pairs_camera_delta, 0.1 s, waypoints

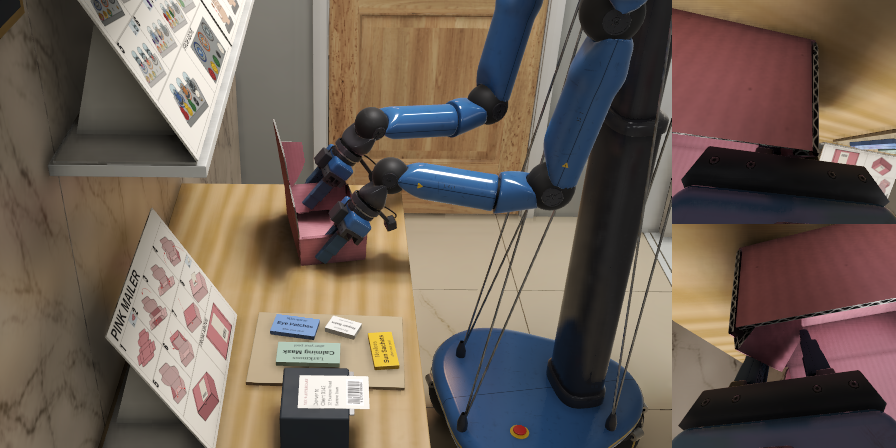R -64 -63 1996, -64 71 30, 18 52 -83, 44. L -28 62 1842, -62 72 31, 18 52 -83, 13. Base. Camera 1061, 1 -85 -53

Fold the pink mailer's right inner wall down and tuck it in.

R: position x=-3 y=+1 z=+0 rotation rx=-0.1 ry=+0.0 rz=+0.3 grip=-1 | L: position x=-1 y=+12 z=+7 rotation rx=+0.1 ry=-0.4 rz=+0.8 grip=-3 | base forward=+0 left=+0 turn_left=+0.0
